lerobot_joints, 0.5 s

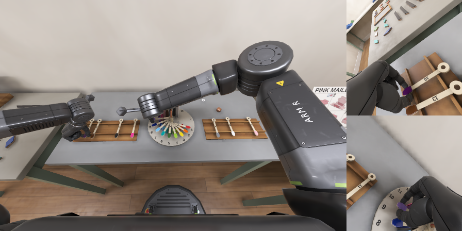R joints 104 0 -113 99 59 -67 101, 445 105 928, 0 0 -100, 99 17 0, 4, tips 15 33 124, 16 61 126, 7 44 65, -9 40 59, -21 38 55. L joints 101 67 -123 112 60 -95 142, 381 448 877, 0 0 -100, 7 -100 0, 6, tips 15 -31 124, 15 -61 126, 6 -44 74, -10 -40 66, -21 -39 60. Torso joints 305. Base. Head 0 49. Camera 86 3 1391, 64 0 -77, 0 -100 0
{"right_j1.pos": 104.1, "right_j2.pos": 0.3, "right_j3.pos": -113.3, "right_j4.pos": 98.5, "right_j5.pos": 59.2, "right_j6.pos": -67.3, "right_j7.pos": 100.6, "right_grip.pos": 4, "right_thumb_x.pos": 15.0, "right_thumb_y.pos": 33.2, "right_thumb_z.pos": 124.3, "right_index_x.pos": 15.7, "right_index_y.pos": 60.8, "right_index_z.pos": 125.6, "right_middle_x.pos": 6.8, "right_middle_y.pos": 44.0, "right_middle_z.pos": 65.1, "right_ring_x.pos": -9.5, "right_ring_y.pos": 39.6, "right_ring_z.pos": 58.7, "right_little_x.pos": -20.8, "right_little_y.pos": 37.7, "right_little_z.pos": 55.1, "left_j1.pos": 101.5, "left_j2.pos": 67.4, "left_j3.pos": -123.1, "left_j4.pos": 111.5, "left_j5.pos": 60.5, "left_j6.pos": -95.1, "left_j7.pos": 142.1, "left_grip.pos": 6, "left_thumb_x.pos": 14.7, "left_thumb_y.pos": -31.5, "left_thumb_z.pos": 124.3, "left_index_x.pos": 15.4, "left_index_y.pos": -60.9, "left_index_z.pos": 125.9, "left_middle_x.pos": 6.2, "left_middle_y.pos": -44.0, "left_middle_z.pos": 74.4, "left_ring_x.pos": -10.0, "left_ring_y.pos": -40.4, "left_ring_z.pos": 66.0, "left_little_x.pos": -21.3, "left_little_y.pos": -38.9, "left_little_z.pos": 59.8, "t1.pos": 304.6, "forward.pos": 0.0, "left.pos": 0.0, "turn_left.pos": 0.0, "pan.pos": -0.2, "tilt.pos": 48.6}

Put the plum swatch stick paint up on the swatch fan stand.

{"right_j1.pos": 104.1, "right_j2.pos": 0.3, "right_j3.pos": -113.3, "right_j4.pos": 98.5, "right_j5.pos": 59.2, "right_j6.pos": -67.3, "right_j7.pos": 100.6, "right_grip.pos": 8, "right_thumb_x.pos": 14.9, "right_thumb_y.pos": 30.2, "right_thumb_z.pos": 124.4, "right_index_x.pos": 15.7, "right_index_y.pos": 63.7, "right_index_z.pos": 125.5, "right_middle_x.pos": 6.8, "right_middle_y.pos": 43.9, "right_middle_z.pos": 65.8, "right_ring_x.pos": -9.6, "right_ring_y.pos": 39.8, "right_ring_z.pos": 59.9, "right_little_x.pos": -20.3, "right_little_y.pos": 38.5, "right_little_z.pos": 55.4, "left_j1.pos": 101.5, "left_j2.pos": 67.4, "left_j3.pos": -123.1, "left_j4.pos": 111.5, "left_j5.pos": 60.5, "left_j6.pos": -95.1, "left_j7.pos": 142.1, "left_grip.pos": 0, "left_thumb_x.pos": 15.9, "left_thumb_y.pos": -43.7, "left_thumb_z.pos": 120.7, "left_index_x.pos": 17.7, "left_index_y.pos": -47.5, "left_index_z.pos": 121.4, "left_middle_x.pos": 6.2, "left_middle_y.pos": -43.5, "left_middle_z.pos": 71.9, "left_ring_x.pos": -10.0, "left_ring_y.pos": -40.4, "left_ring_z.pos": 63.5, "left_little_x.pos": -20.8, "left_little_y.pos": -38.9, "left_little_z.pos": 57.3, "t1.pos": 304.6, "forward.pos": 0.0, "left.pos": -0.1, "turn_left.pos": 0.0, "pan.pos": -0.1, "tilt.pos": 48.5}
